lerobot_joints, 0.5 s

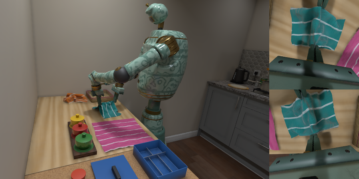R joints 21 18 -63 110 54 -113 73, 312 -38 74, 19 9 -98, 49 -87 2, 2. L joints 57 11 -81 68 98 -94 -69, 424 30 74, -19 -12 -97, -47 88 -1, 3. Torso joints 452. Base. Camera 351 1169 537, -15 -95 -28, -99 12 10
{"right_j1.pos": 21.4, "right_j2.pos": 18.3, "right_j3.pos": -62.8, "right_j4.pos": 109.9, "right_j5.pos": 54.2, "right_j6.pos": -112.6, "right_j7.pos": 73.2, "right_grip.pos": 1, "left_j1.pos": 56.7, "left_j2.pos": 11.3, "left_j3.pos": -81.1, "left_j4.pos": 67.7, "left_j5.pos": 98.0, "left_j6.pos": -94.1, "left_j7.pos": -69.0, "left_grip.pos": 3, "t1.pos": 451.8, "forward.pos": 0.0, "left.pos": 0.0, "turn_left.pos": 0.0}

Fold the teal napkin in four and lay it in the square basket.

{"right_j1.pos": 21.9, "right_j2.pos": 18.5, "right_j3.pos": -59.0, "right_j4.pos": 117.7, "right_j5.pos": 63.3, "right_j6.pos": -125.3, "right_j7.pos": 81.5, "right_grip.pos": 4, "left_j1.pos": 61.2, "left_j2.pos": 11.1, "left_j3.pos": -81.0, "left_j4.pos": 72.3, "left_j5.pos": 103.1, "left_j6.pos": -99.8, "left_j7.pos": -62.9, "left_grip.pos": 5, "t1.pos": 451.4, "forward.pos": -0.1, "left.pos": 0.0, "turn_left.pos": 0.0}
